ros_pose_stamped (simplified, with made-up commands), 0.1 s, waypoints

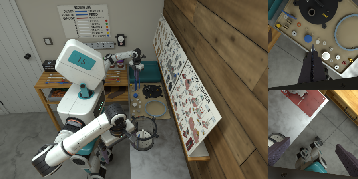R 359 -338 1294, 0 0 -100, -72 -70 0, 128. L 324 463 1099, 0 0 -100, 84 -54 0, 3. Base. Camera 481 -702 1997, -11 75 -66, 99 15 -1
right_pose: {position: {x: 0.3590, y: -0.3379, z: 1.2944}, orientation: {x: 0.921, y: -0.390, z: 0.000, w: 0.001}}
right_gripper: {position: 0.1280}
left_pose: {position: {x: 0.3238, y: 0.4631, z: 1.0994}, orientation: {x: -0.879, y: -0.478, z: 0.000, w: 0.000}}
left_gripper: {position: 0.0027}
base: {forward: 0.0000, left: 0.0000, turn_left: 0.000}

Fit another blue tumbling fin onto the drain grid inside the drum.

right_pose: {position: {x: 0.3591, y: -0.3377, z: 1.2945}, orientation: {x: 0.922, y: -0.387, z: -0.002, w: -0.002}}
left_pose: {position: {x: 0.3247, y: 0.4536, z: 1.1048}, orientation: {x: -0.887, y: -0.461, z: 0.000, w: 0.001}}
left_gripper: {position: 0.0000}
